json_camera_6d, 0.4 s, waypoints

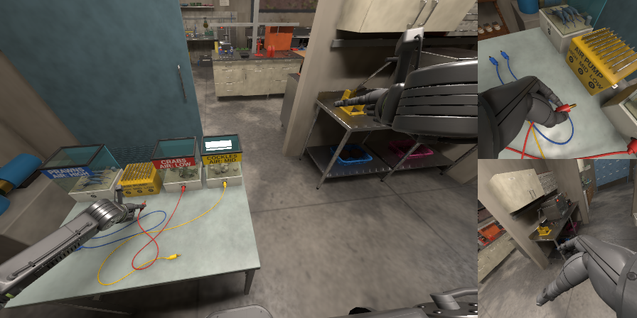R 265 -125 360, -28 -23 93, 96 -10 26, 81, tips 13 -10 103, 18 89 104, 3 90 105, -11 90 102, -24 88 86. L -404 199 658, 42 13 90, 88 -29 -37, 4, tips 15 -26 104, 14 -48 105, 6 -38 53, -8 -36 48, -18 -35 43. Base. Camera 684, 0 -73 -68
{"right": {"position": [0.265, -0.125, 0.360], "rotation": [-0.036, -0.967, -0.253, 0.961, -0.103, 0.258], "gripper": 0.081, "thumb": [0.013, -0.010, 0.103], "index": [0.018, 0.089, 0.104], "middle": [0.003, 0.090, 0.105], "ring": [-0.011, 0.090, 0.102], "little": [-0.024, 0.088, 0.086]}, "left": {"position": [-0.404, 0.199, 0.658], "rotation": [-0.210, -0.949, 0.235, 0.883, -0.287, -0.370], "gripper": 0.004, "thumb": [0.015, -0.026, 0.104], "index": [0.014, -0.048, 0.105], "middle": [0.006, -0.038, 0.053], "ring": [-0.008, -0.036, 0.048], "little": [-0.018, -0.035, 0.043]}, "base": [0.000, 0.000, 0.000]}

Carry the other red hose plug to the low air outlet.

{"right": {"position": [0.266, -0.125, 0.359], "rotation": [-0.035, -0.966, -0.255, 0.961, -0.103, 0.258], "gripper": 0.081, "thumb": [0.013, -0.010, 0.103], "index": [0.018, 0.089, 0.104], "middle": [0.003, 0.090, 0.105], "ring": [-0.011, 0.090, 0.102], "little": [-0.024, 0.088, 0.086]}, "left": {"position": [-0.427, 0.188, 0.737], "rotation": [-0.398, -0.897, 0.192, 0.859, -0.438, -0.266], "gripper": 0.000, "thumb": [0.016, -0.040, 0.100], "index": [0.016, -0.033, 0.099], "middle": [0.005, -0.037, 0.053], "ring": [-0.008, -0.035, 0.048], "little": [-0.018, -0.035, 0.043]}, "base": [0.000, 0.000, 0.000]}
